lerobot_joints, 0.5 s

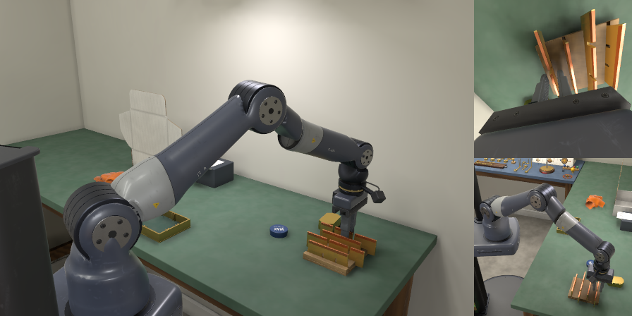R joints 39 67 44 0 68 72, 552 -392 863, 0 0 -100, -94 35 0, 20. Torso joints 516. Base. Camera -490 -441 1412, 89 31 -32, 33 -94 0
{"j1.pos": 38.6, "j2.pos": 67.5, "j3.pos": 44.0, "j4.pos": 0.1, "j5.pos": 68.3, "j6.pos": 72.1, "grip.pos": 18, "t1.pos": 515.8, "forward.pos": 0.0, "left.pos": 0.0, "turn_left.pos": 0.0}

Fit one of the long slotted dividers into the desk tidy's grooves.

{"j1.pos": 38.5, "j2.pos": 67.5, "j3.pos": 44.3, "j4.pos": -0.3, "j5.pos": 67.7, "j6.pos": 72.3, "grip.pos": 0, "t1.pos": 515.8, "forward.pos": 0.0, "left.pos": 0.1, "turn_left.pos": 0.0}
